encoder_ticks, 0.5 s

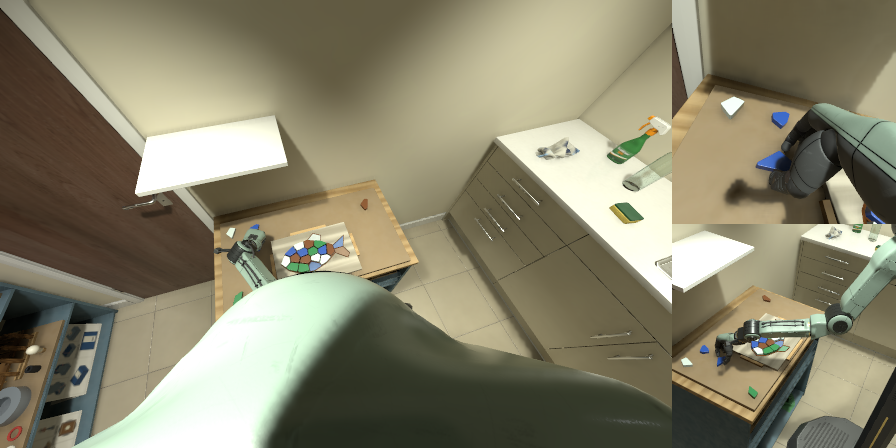R joints -34 16 64 -29 -51 68, 616 290 40, 7 20 -98, 95 -31 0, 23, tips 19 27 148, 20 86 150, 8 52 89, -13 48 80. Torso joints 800. Base. Camera 98 -11 986, 52 -9 -85, -17 -99 0
1665,2231,2778,1723,1469,2822,23,19,27,148,20,86,150,8,52,89,-13,48,80,800,0,0,2048

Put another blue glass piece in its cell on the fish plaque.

1665,2229,2778,1722,1470,2823,17,19,30,148,20,82,150,8,52,90,-13,48,80,800,0,0,2048
